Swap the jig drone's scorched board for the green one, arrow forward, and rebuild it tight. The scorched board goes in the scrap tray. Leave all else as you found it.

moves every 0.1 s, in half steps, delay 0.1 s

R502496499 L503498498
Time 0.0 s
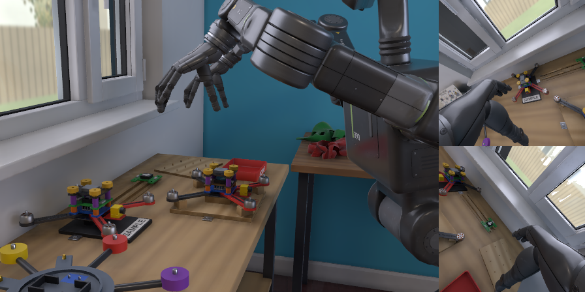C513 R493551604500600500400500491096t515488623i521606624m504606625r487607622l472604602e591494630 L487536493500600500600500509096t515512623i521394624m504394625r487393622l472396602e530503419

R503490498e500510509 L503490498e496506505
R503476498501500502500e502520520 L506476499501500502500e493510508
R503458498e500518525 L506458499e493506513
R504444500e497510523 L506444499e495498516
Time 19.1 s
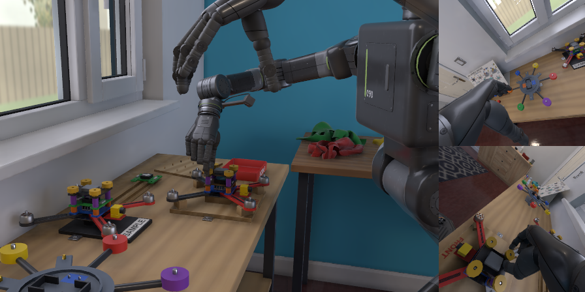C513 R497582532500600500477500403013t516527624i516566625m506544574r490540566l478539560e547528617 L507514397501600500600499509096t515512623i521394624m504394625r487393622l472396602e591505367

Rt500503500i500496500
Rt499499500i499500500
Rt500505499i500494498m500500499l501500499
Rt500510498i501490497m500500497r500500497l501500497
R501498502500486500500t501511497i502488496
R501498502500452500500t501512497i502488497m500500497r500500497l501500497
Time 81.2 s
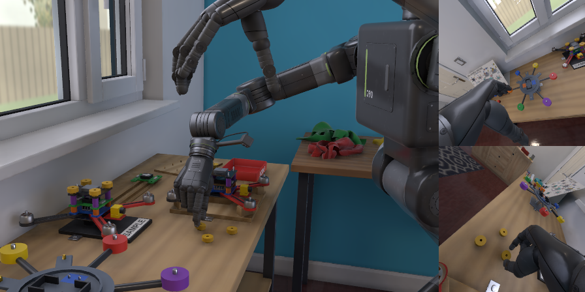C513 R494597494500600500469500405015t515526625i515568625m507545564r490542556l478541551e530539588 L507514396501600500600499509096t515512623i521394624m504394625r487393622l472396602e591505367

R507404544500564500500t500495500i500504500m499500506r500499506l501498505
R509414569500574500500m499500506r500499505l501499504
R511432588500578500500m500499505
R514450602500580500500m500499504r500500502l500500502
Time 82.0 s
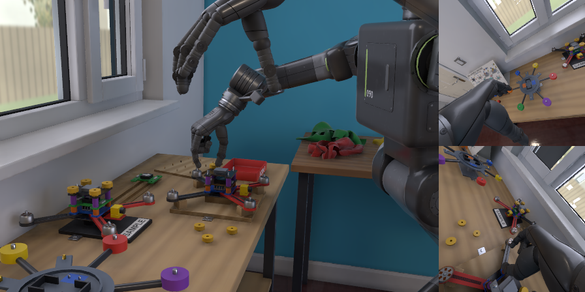C513 R497574525499600499405499470021t515521625i515572625m506543574r490540564l478540558e539533608 L507514397501600500600499509096t515512623i521394624m504394625r487393622l472396602e591505367

R515504600501568497500e532498532
R511510584502558499500l501500501e525500525
R508524555502544499500
R505536534502530499500
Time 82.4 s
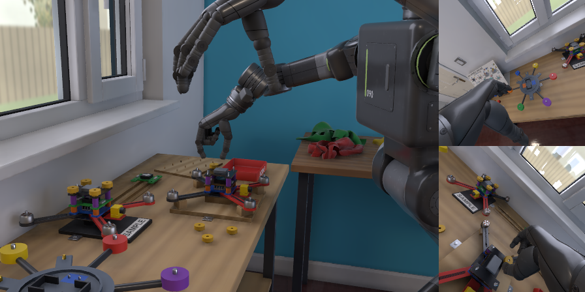C513 R500576544499600499401499517021t515521625i515572625m506543574r490540566l479539559e547532616 L507514397500600500600499509096t515512623i521394624m504394625r487393622l472396602e591505367

R502534512501514497500
R500524504
R501514502
R501508502
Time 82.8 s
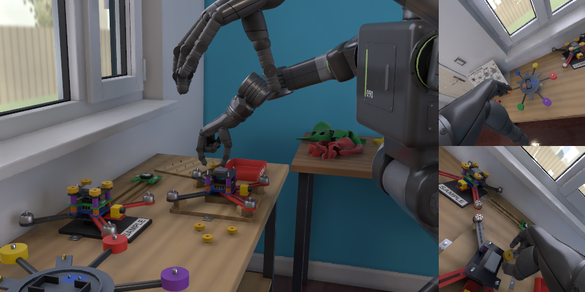C513 R500581546500600500403500523021t515521625i515572625m506543574r490540566l479539559e548535616 L507514397501600500600499509096t515512623i521394624m504394625r487393622l472396602e591505367

hold
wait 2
Rt500506500i500495500
hold
Rt500505500i500495500
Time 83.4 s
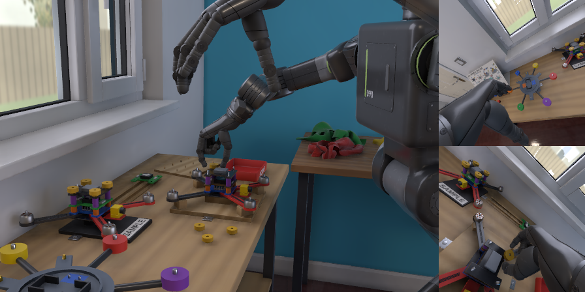C513 R500582546500600500403500523017t515524625i515570626m506543574r490540566l479539559e548535616 L507514397501600500600499509096t515512623i521394624m504394625r487393622l472396602e591505367

Rt500505500i500495500
Rt500505500i500495500
Rt500500499i500494500
Rt500504499i500496499
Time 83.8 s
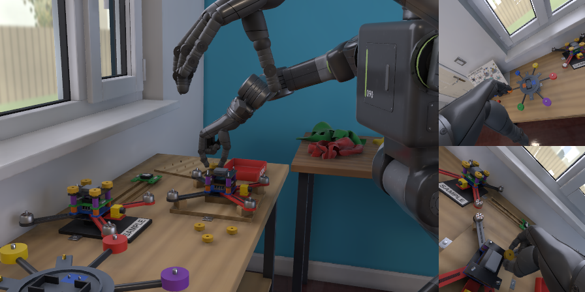C513 R500582546500600500403500523011t515528625i515565626m506543574r490540566l479539559e548535616 L507514397501600500600499509096t515512623i521394624m504394625r487393622l472396602e591505367

Rt501513496i502488496m500500498r500501498l500500498
Rt502521494i503482493m500500497r500500497
Rt502523492i503480492m500500497l500500497
R503498501500476500500t501519494i502484494m500500497r500500497
R501498502500434500500t501512497i501490497m500500497r500500497l501500498
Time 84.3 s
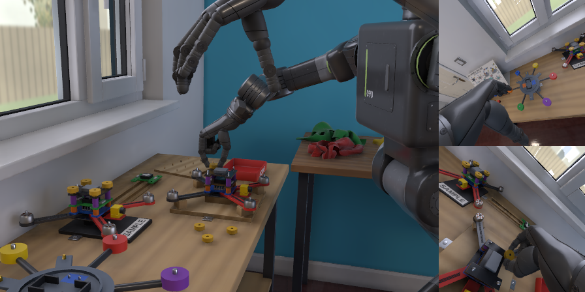C513 R500582545500600500402500522009t515529624i515563625m506544571r490540563l479540557e549535617 L507514397501600500600499509096t515512623i521394624m504394625r487393622l472396602e591505367

R502498503500402500500t501514496i502488496m500500497r500500497l501501498
R502498503498392501500t501516495i503486495m500500497r500500497l500501498e553444553
R501498502498396501500t499519494i503483494m500500497l500500498
R501498502498404501500t499520494i503480493m500500497r500501497l500500498
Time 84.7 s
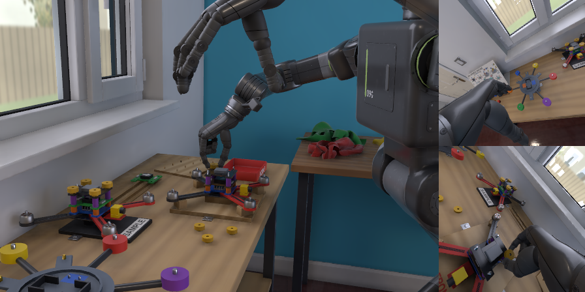C513 R500582546501600501408501460008t517530624i516563625m507544567r491540559l479540554e558525627 L507514397500600500600499509096t515512623i521394624m504394625r487393622l472396602e591505367

R501498502498412501500m500500497l500501498
R499498503498428501500r499501498
R498498501498458501500m500501498r499501499l500501499
hold
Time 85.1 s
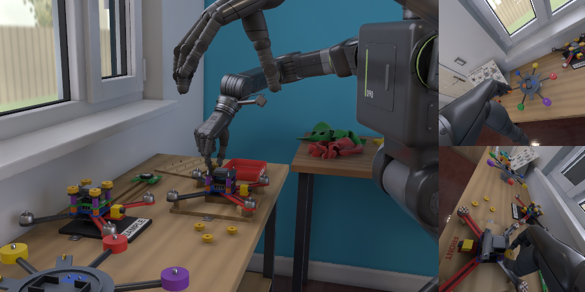C513 R500582546500600500442500419008t517531624i515563625m507544564r490541557l479541552e559523628 L507514397501600500600499509096t515512623i521394624m504394625r487393622l472396602e591505367

hold
Rt498520493r500502499l500500499
Rt498517494i503483494r500501499
Rt499507498i501493498
Rt500499500i500501500r500499501l500500501
R500498500500524500500t500499500i500501500r500499501e505510502
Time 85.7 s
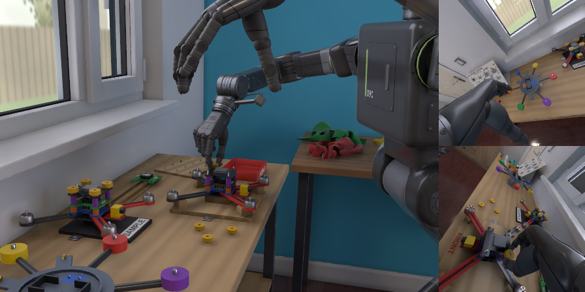C513 R500582546500600500444500417009t517530624i515563625m507545563r490542556l478542551e559523628 L507514397501600500600499509096t515512623i521394624m504394625r487393622l472396602e591505367

R500498500499556498500t500499500i500502500e511532499
R499498489500570500500t500499500i500502500e503550489
R496498468500556500500t500498500i500502500e478550473
R482496476500534500500i500501500
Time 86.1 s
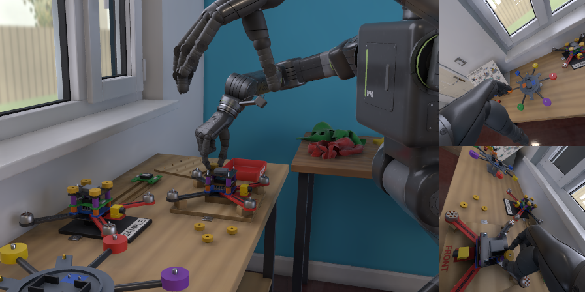C513 R500582544500600500420500440014t517526625i515566625m507545563r490542557l478542552e560528627 L507514397500600500600500509096t515512623i521394624m504394625r487393622l472396602e591505367

R461498520500516500500
R467498560t500502499
R506498572t494507499
R544498537t491513498
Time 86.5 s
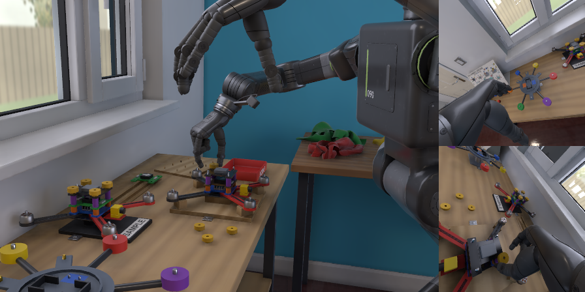C513 R496581550500600500413500450018t519523625i515567625m507545563r490542557l478542552e561529628 L507514396500600500600500509096t515512623i521394624m504394625r487393622l472396602e591505367

R565500477t497504499m500499504r500499502l500500501
R542500437t498500500i500501500m500499506r500499504l501498505
R495500427m500500506
R456500463t500498501i502489499m500500504
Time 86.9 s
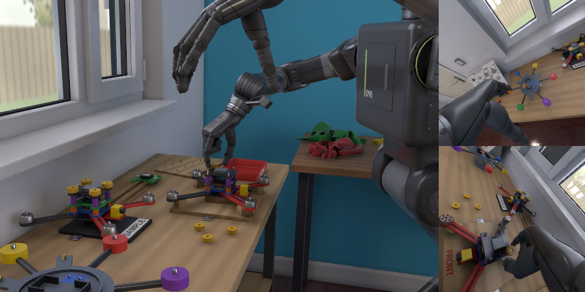C513 R504582544500600500413500450017t516527624i514573626m507544568r490540560l478540555e562529628 L507514397501600500600499509096t515512623i521394624m504394625r487393622l472396602e591505367

R436498525i501497499m500499503r500500502l500500502
R461498566i500499500m500499503r500500502
R506498575t493506499i500501500m500500502r500500502
R544498537t490511498r500500502l501500501
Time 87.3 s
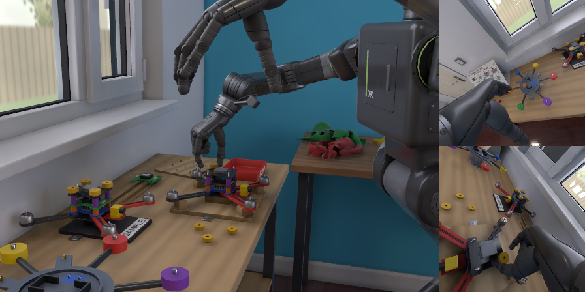C513 R496581550500600500414500450018t517523625i515568625m507543572r490540563l478540558e562529628 L507514396500600500600500509096t515512623i521394624m504394625r487393622l472396602e591505367

R566502474t497504499m500501502r500500502
R540498436t500501500r500500502l500500501e473518481
R494500428t501499500l500499501
R454498467i502489499r500500501
